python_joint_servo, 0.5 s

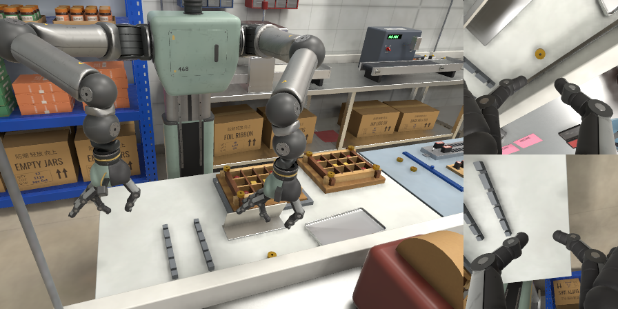R joints 107 51 -116 102 -75 8 -123, 525 -314 171, 0 1 -100, -11 -99 -1, 33, tips 0 -26 145, 23 102 129, 0 24 146, -23 101 131. L joints 97 6 -116 55 -73 20 10, 659 87 150, 0 1 -100, 65 76 0, 38, tips 0 28 145, 23 -103 129, 0 -27 146, -23 -102 129. Torso joints 783. Base. Camera 1214 -247 713, -82 29 -50, 31 95 4
right.servo_j([1.863, 0.881, -2.025, 1.787, -1.307, 0.132, -2.150])
right.gripper.move(0.033)
right.move_thumb(0.000, -0.026, 0.145)
right.move_index(0.023, 0.102, 0.129)
right.move_middle(0.000, 0.024, 0.146)
right.move_ring(-0.023, 0.101, 0.131)
left.servo_j([1.693, 0.108, -2.018, 0.964, -1.276, 0.341, 0.169])
left.gripper.move(0.038)
left.move_thumb(0.000, 0.028, 0.145)
left.move_index(0.023, -0.103, 0.129)
left.move_middle(0.000, -0.027, 0.146)
left.move_ring(-0.023, -0.102, 0.129)
torso.move(0.783)
base.move(0.000, 0.000, 0.000)

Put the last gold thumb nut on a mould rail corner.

right.servo_j([1.897, 0.858, -2.081, 1.848, -1.263, 0.133, -2.084])
right.gripper.move(0.035)
right.move_thumb(0.000, -0.027, 0.145)
right.move_middle(0.000, 0.025, 0.146)
right.move_ring(-0.023, 0.104, 0.128)
left.servo_j([1.660, 0.094, -2.033, 0.933, -1.252, 0.334, 0.163])
left.move_thumb(0.000, 0.029, 0.145)
left.move_ring(-0.023, -0.102, 0.130)
base.move(0.000, 0.000, -0.001)
